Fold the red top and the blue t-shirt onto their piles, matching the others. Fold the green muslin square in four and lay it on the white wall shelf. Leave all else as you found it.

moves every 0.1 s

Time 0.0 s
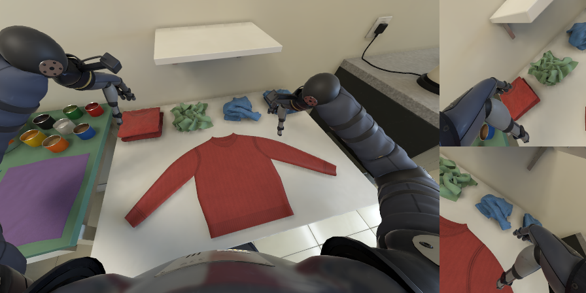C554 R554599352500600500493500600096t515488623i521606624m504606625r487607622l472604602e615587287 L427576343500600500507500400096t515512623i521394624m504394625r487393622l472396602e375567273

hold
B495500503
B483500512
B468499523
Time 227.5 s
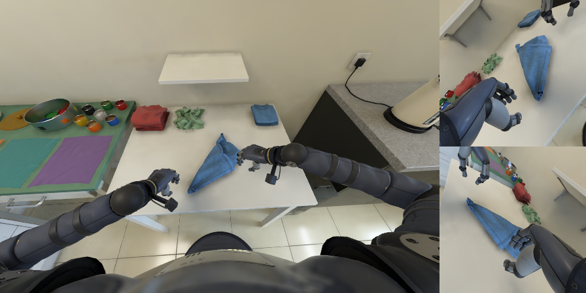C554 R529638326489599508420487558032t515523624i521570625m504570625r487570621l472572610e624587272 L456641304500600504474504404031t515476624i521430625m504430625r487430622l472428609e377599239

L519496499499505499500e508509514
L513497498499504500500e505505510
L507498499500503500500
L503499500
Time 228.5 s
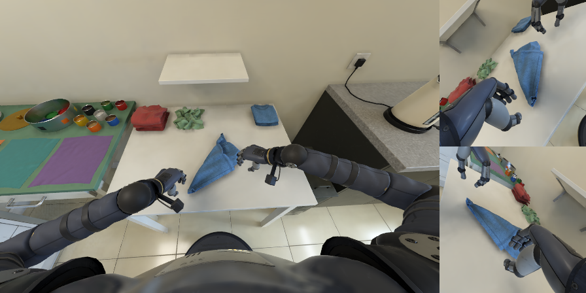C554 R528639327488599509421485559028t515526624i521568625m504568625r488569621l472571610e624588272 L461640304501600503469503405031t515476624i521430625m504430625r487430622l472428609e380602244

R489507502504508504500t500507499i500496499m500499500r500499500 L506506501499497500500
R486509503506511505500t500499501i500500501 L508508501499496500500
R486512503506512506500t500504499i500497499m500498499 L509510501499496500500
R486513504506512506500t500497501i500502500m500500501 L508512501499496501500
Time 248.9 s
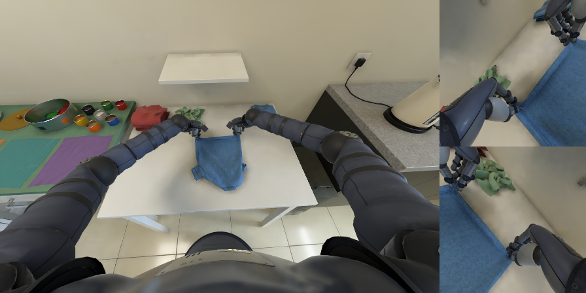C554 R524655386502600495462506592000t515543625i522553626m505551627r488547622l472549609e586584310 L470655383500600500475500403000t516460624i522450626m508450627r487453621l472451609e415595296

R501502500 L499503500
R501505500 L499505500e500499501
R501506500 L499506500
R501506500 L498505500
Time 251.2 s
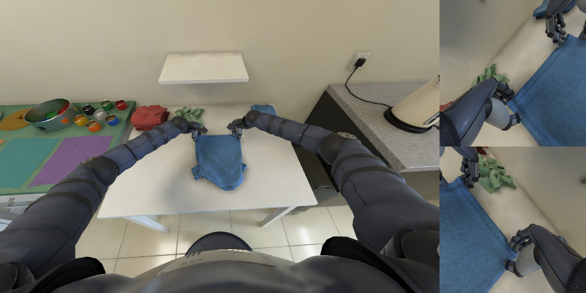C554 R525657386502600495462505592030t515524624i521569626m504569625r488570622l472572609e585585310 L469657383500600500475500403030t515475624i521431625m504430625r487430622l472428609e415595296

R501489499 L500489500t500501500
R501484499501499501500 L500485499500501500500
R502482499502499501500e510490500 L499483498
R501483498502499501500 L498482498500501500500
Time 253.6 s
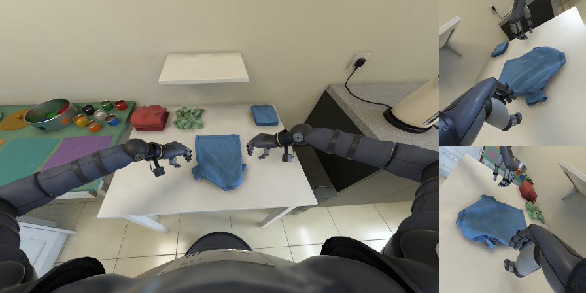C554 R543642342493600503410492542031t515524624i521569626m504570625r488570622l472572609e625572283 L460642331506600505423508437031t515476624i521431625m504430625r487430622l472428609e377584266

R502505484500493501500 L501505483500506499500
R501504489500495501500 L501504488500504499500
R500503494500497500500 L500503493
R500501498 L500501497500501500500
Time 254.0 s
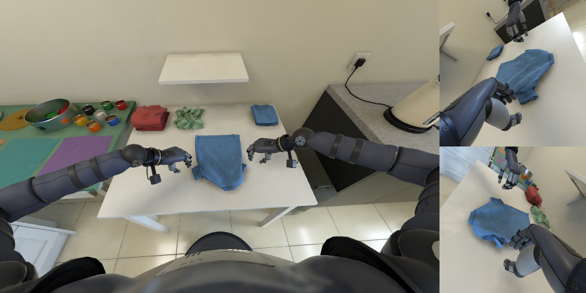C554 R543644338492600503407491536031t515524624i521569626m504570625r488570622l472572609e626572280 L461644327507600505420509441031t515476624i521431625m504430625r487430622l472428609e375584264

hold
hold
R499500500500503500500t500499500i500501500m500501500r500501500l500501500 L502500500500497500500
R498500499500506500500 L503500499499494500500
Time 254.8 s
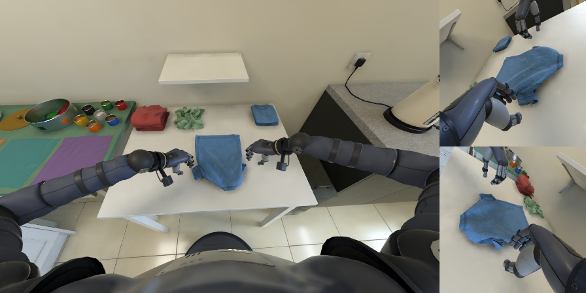C554 R541644337494600503418494556033t515523624i521571626m504571625r488571622l472573609e626573280 L464645326505600505434507425031t515476624i521431625m504430625r487430622l472428609e377588264

R493504498500517499500 L508504498499484500500
R494505499500518500500e496511500 L507506498500484500500
R494506499499518500500 L507507497500484501500
R494506499499518499500 L507507498499484501500
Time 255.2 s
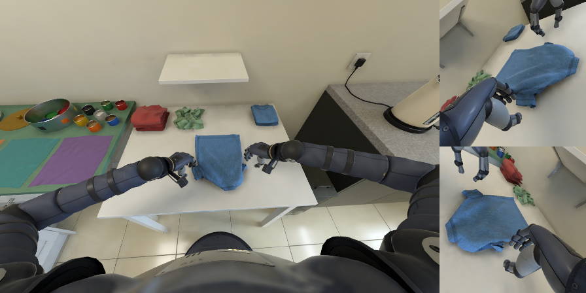C554 R538646336495600503433495574033t515523624i521571626m504571625r488571622l472573609e625577280 L467647325504600505451506413031t515476624i521431625m504430625r487430622l472428609e382596263

R494507499500518499500 L506507499499484501500
R495508500500518499500 L506508499499484501500
R495508500499517499500 L506509498499484501500
R495509500499517499500 L506510498499485501500
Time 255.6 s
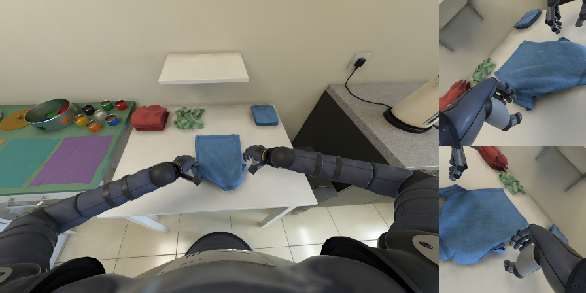C554 R536650336498600503457496590033t515523624i521571626m504571625r488571622l472573609e621585280 L469651324501600503476503403031t515476624i521431625m504430625r487430622l472428609e389604263

R495512499499515499500 L505512499499487501500
R495515500499512499500 L505515500498489501500
R496518500498509499500 L504517499498490500500e513511501
R496519499498508499500 L504517499498491500500
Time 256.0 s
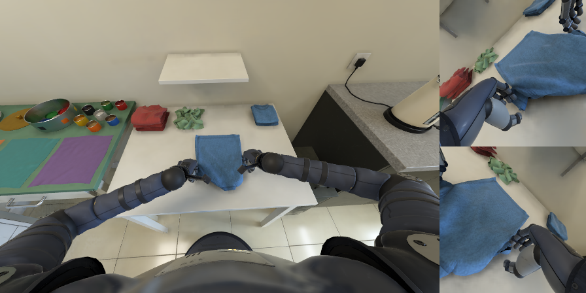C554 R534657336499600501473499596033t515523624i521571626m504571625r488571622l472573609e616593282 L471657324501600501493501400031t515476624i521431625m504430625r487430622l472428609e395610263

R497515500499507499500 L502515500499493501500
R498511500499505500500 L502510500499496501500
L501505500500498500500
hold
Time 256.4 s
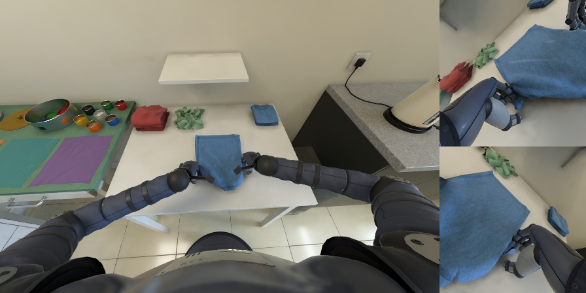C554 R533661336499600500479500598033t515523624i521571626m504571625r488571622l472573609e613596282 L472661324500600500498500400030t515476624i521431625m504431625r487430622l472428609e398613264

hold
R500501500 Li500499501
Rt500503500i500495500m500496500r500495500l500495500 Lt500496500i500502500m500503500r500505500l501504500
Rt500504500i500494500m500495500 Lt500495500i500504500m500504500r500506500l501505500
Rt500504500m500495500r500495500l500495500 Li500505500r500506500l500505500
Rt500504500i500493499m500495500r500495500l501495500 Lt500496500m500504500r500506500l500505500
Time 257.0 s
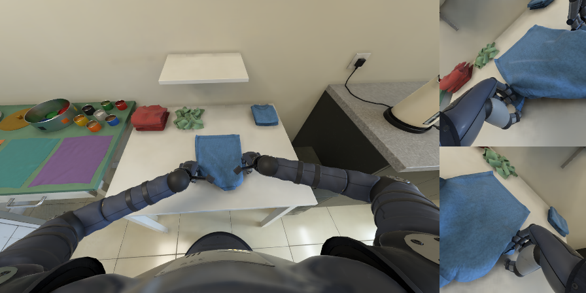C554 R533661336499600500479500598026t515526624i521567626m504566625r488566622l472569609e613596282 L472661324500600501499501400023t515472624i521434625m504434625r487435622l473432609e398613263

Rt500503500i500493499m500495500r500495500l501495500 Lt500496500i500504500m500504500r500506500l500505500
Rt500503500i500494500m500495500r500495500l500495500 Li500505500r500506500l500505500
Rt500503500i500496500m500495500r500495500l500496500 Lt500496500m500504500r500506500l500505500
Rt500504500i500496500m500495500r500495500l500496500 Lt500496500i500505500m500504501r500506500l500505500
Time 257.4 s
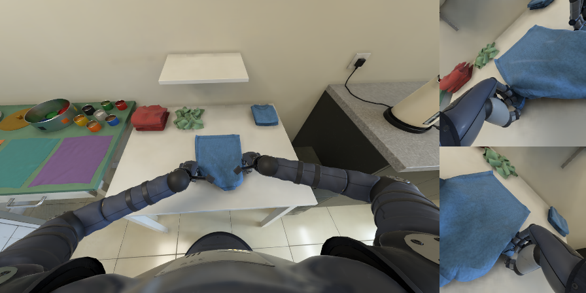C554 R533661336499600500479500598016t515529624i521561626m504560625r488561622l472563609e613596282 L472660325500600501498501400015t515468624i521438625m504438625r487442622l472438609e398613263

Rt500504500i500494500m500495500r500495500l500495500 Lt500496500i500505500r500506499l500506500
Rt500504500m500495500r500494500 Lt500496500i500505500m500504500r500506499l500506500
Rt500504500i500494500m500495500r500494500l500495500 Lt500496500i500505500m500505500r500506500l500506500
Rt500504500i500493499m500495500r500494500l500495500 Lt500496500i500506500m500505500r500505500l500506500
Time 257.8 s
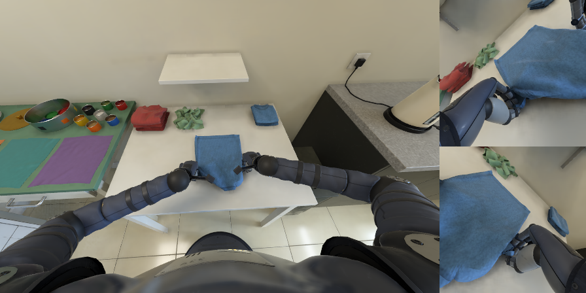C554 R533661336499600500479500598006t515534624i521556626m504554626r488554622l472558609e613596282 L472660325500600501498501400005t515463624i521443626m504443625r487450622l472445609e398613263

Rt500504500i500493499m500495500r500494500l500495500 Lt500495500i500506500m500504500l500506500
Rt500504500i500493499m500494500r500495500l500495500 Lt500495500i500507499m500505500
Rt500505500l500495500 Lt500494500i500508498m500505500
Rt500506500 Lt500492499i500503499m500505500
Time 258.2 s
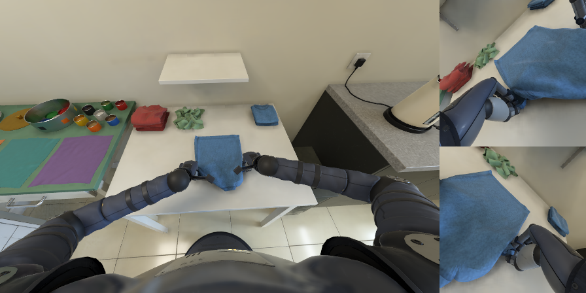C554 R533661336499600500479500598000t515536625i521551626m504549626r488548622l472552609e613596282 L472660325500600501499501400000t515462625i521446626m504448625r487453621l472451610e398613263

Rt500508498i499495498m500497499 Lt500494499i500504499m500501500
Rt502523491i498486494m501493496 Lt501481493i499512496m500503498
Rt504536482i497479490m501489494 Lt503468485i498520492m500506496
Rt505540478i498477488m501489493 Lt505459477i497526488m501509494
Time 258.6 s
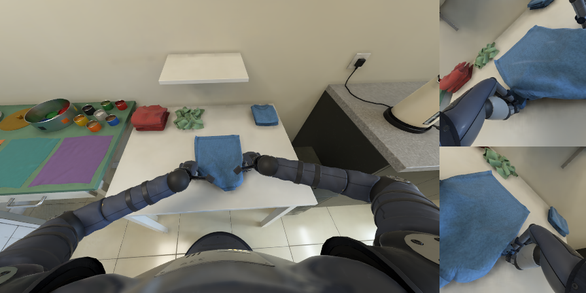C554 R533661336499600500479500598000t514537625i520549625m505546625r488547622l472549609e613596282 L472660324500600500499500400000t515459625i522447626m504452624r487453621l472451609e398613263

Rm500490494 Lm501508495
Rt505539479 Lt506462479
Ri497476488m500495497
hold
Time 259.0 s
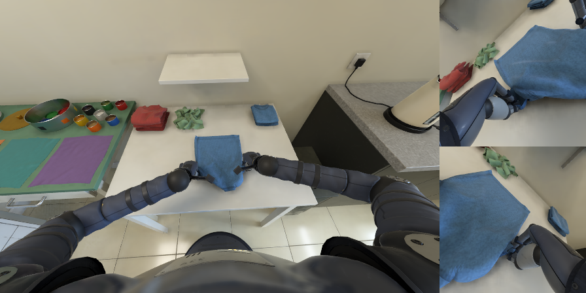C554 R533661336500600500479500598000t514540624i521551626m505541622r488547622l472549609e613596282 L472660324500600500498500400000t514457625i522448626m505453624r487453621l472451609e398613263

Lm500508496
hold
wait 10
R501498500 L498500499
R503494499500501500500 L497496498499499500500
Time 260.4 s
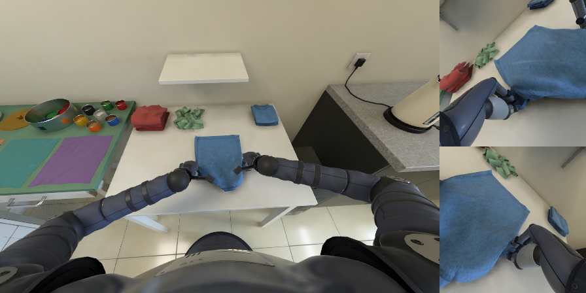C554 R534660336500600500479500598000t515541624i522551626m505541622r488547622l472549609e613596282 L472660324500600500498500400000t514457625i522448626m505453624r487453621l472451609e398613263

R505490499500502500500e505493501 L495491497499497500500
R507487498500503500500e506491500 L493487497500497500500
R508487496500503500500e507492498 L492487496500497500500
R508489495500503500500 L491489495500497500500
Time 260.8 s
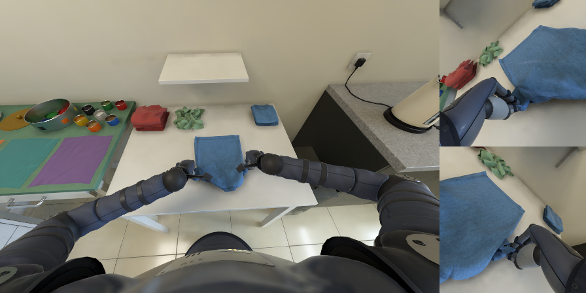C554 R536655335499600500483500598000t515541624i522551626m505541622r488547622l472549609e616593281 L469656323501600500503500400000t514457625i522448626m505453624r487453621l472451609e396612263

R510493495500503499500 L490493495500496500500
R510496495500503500500 L491496495500496500500
R510499494500503500500 L490499494500496501500
R511500493500504500500 L489500493500496501500
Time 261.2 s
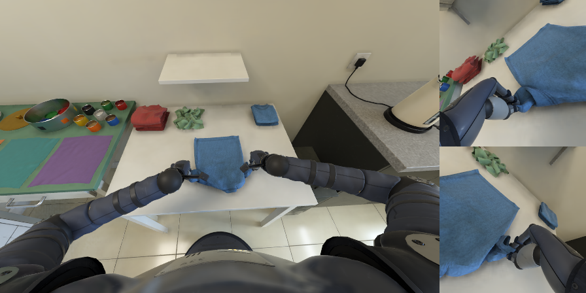C554 R541653333500600500487500599000t515541624i522551626m505541622r488547622l472549609e619591279 L465654320500600500509500400000t514457625i522448626m505453624r487453621l472451609e394611260

R511500492500504500500 L488500493500496500500
R511500492500503500500 L488500493500496500500
R509500493500502500500 L490500494500496500500
R507500495500502500500 L494500495
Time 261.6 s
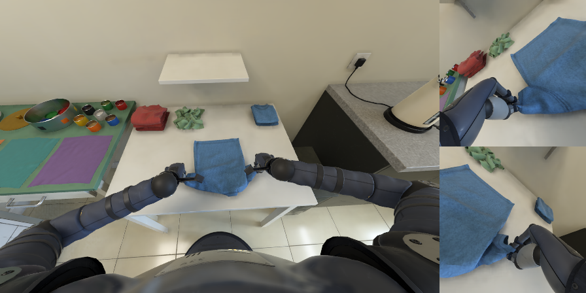C554 R545653330500600500492500600000t515541624i522551626m505541622r488547622l472549609e622589275 L460654318500600500515500401000t514457625i522448626m505452624r487453621l472451609e391610257

L497500498500499500500
hold
hold
hold
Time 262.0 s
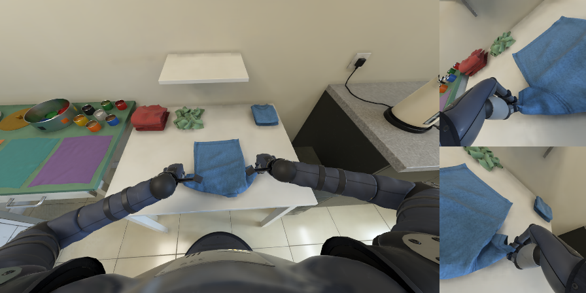C554 R546653329500600500493500600000t515541624i522551626m505541622r488547622l472549609e622589275 L459654317500600500515500401000t514457625i522448626m505452624r487453621l472451609e390609256

hold
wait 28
R506500498 L500501500
R513501496 L500502500
R516502495 L500503499
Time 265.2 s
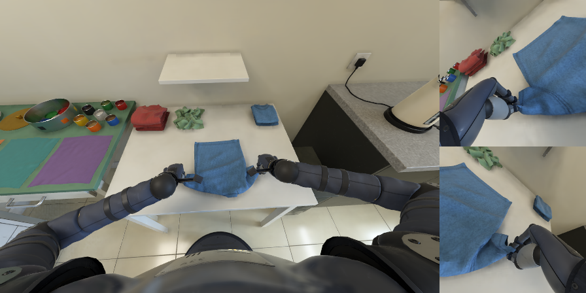C554 R549654328500600500493500600000t515541624i522551626m505541622r488547622l472549609e624588273 L460654317500600500515500401000t514457625i522448626m505452624r487453621l472451609e391610256

R515502495 L500503499
R515501495
R514501495 L500502500
R509501497 L500502500
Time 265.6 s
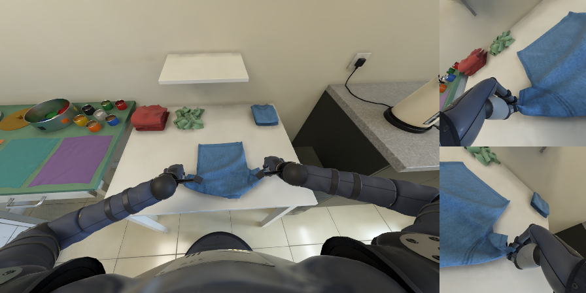C554 R554654326500600500493500600000t515541624i522551626m505541622r488547622l472549609e628584268 L459655317500600500515500401000t514457625i522448626m505452624r487453621l472451609e390610255

R503500499
hold
hold
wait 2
R500502501 L500502501
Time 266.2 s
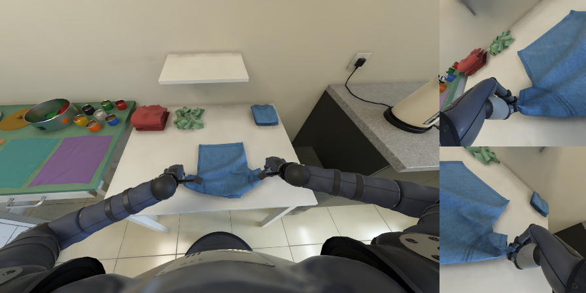C554 R556654326500600500493500600000t515541624i522551626m505541622r488547622l472549609e628583268 L459655317500600500515500401000t514457625i522448626m505452624r487453621l472451609e390610255

R499505502 L500504503
R499507503 L501505504e501499504
R499507503 L501505504
R499507502 L500505504
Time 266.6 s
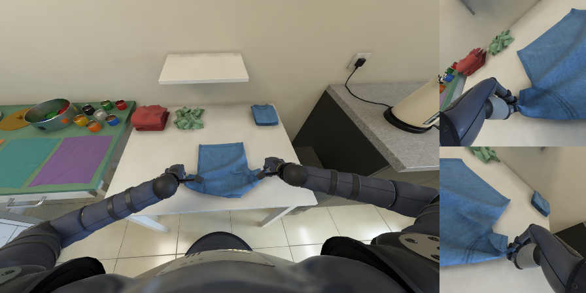C554 R555657327500600500493500600000t515541624i522551626m505541622r488547622l472549609e627585268 L460657318500600500515500401000t514457625i522448626m505452624r487453621l472451609e391610256

R499506502 L500505504
R499504501 L500503502
hold
hold
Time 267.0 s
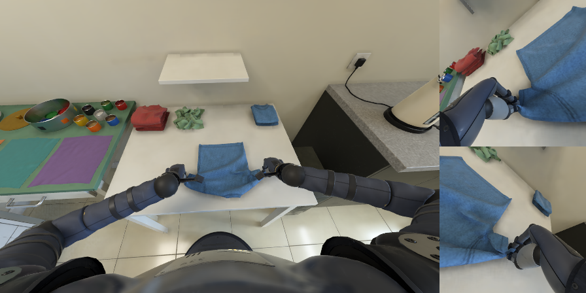C554 R555659327500600500493500600000t515541624i522551626m505541622r488547622l472549609e627586269 L460659319500600500515500401000t514457625i522448626m505452624r487453621l472451609e391610257

L500500500
Rt505534482i496476488 Lt506463480i496524489
Rt503523489i498485493m500503500r499505500l499505501 Lt504475487i497514494m499502498r500495501l499495500
Rt501501498i499503499m499513503r499513500l499513501 Lt502500497i498498498m500488501r500489501l498484501
Rt500484501i499515500m499523504r499521500l500520500 Lt501516500i499486500m500482503r499481500l500476501
Rt500480501i497518500m499525504r500518501 Lt502521501i500484499m500486502r500486500l501483500
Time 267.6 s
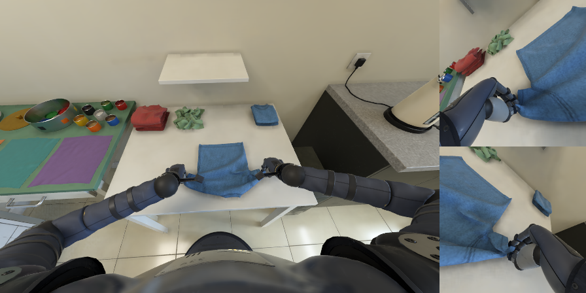C554 R555659327500600500493500600000t515540623i523555626m504552624r487559622l471561610e627586269 L460659319500600500515500401001t513459623i521443626m505443625r487443622l470437611e391610257

Rt500480502i498517499m500515501r501511500 Lt502522501i500484499m499488500r501492499l502492499
Rt500493500i498507499m501507499l501505500 Lt501509500i500494499r501494500l501498499
Ri499501500l501502500 Lt500501500
Rt500502500
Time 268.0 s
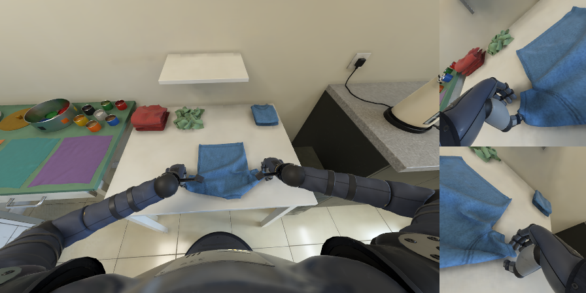C554 R555659327500600500493500600031t515523624i521570625m504568625r488569622l472571609e627586269 L460659319500600500515500401032t515477624i521430625m504431625r488432622l472429610e391610257

Rm500501500
hold
hold
R500497500 L500497500
R501493500500499500500 L500494500500501500500
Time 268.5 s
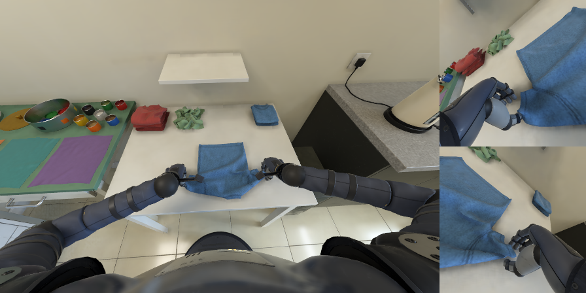C554 R555658327500600500493500600030t515524624i521569626m504569625r488569622l473571609e627586269 L460658319500600500515500401030t515476625i521430625m504431625r488431622l472428610e391610257

R501489500500498500500 L500490500500502500500
R501487500500498500500 L499487500500503500500
R501485500500497500500 L498485500500503500500
R501485500500497500500 L498485500500504500500
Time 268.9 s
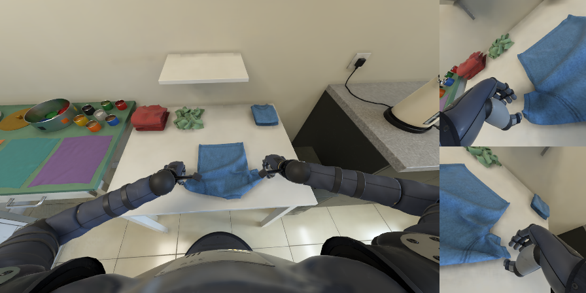C554 R556652328500600500489500599030t515524624i521569626m504569625r488569622l473571609e628582268 L459652319500600500511500401030t515476625i521430625m504431625r488431622l472428610e390608258

R502486500500496500500 L498486500500504500500
R502488500500495500500 L498487499500505500500
R502489502501491500500 L497489499500510500500
R501489504501486501500 L497490500501514500500
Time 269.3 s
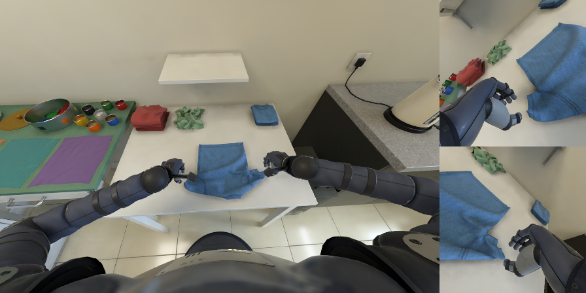C554 R556647328500600501478499598030t515524624i521569626m504569625r488569622l473571609e630578267 L458647319500600500499500400030t515476625i521431625m504431625r488431622l472428610e386604258

R501490506500483501500 L496490500501516499500
R501491508501483500500 L495490500501517499500
R502491511501483500500e503486502 L494491499501517499500
R501491513501483501500 L493491499501516499500
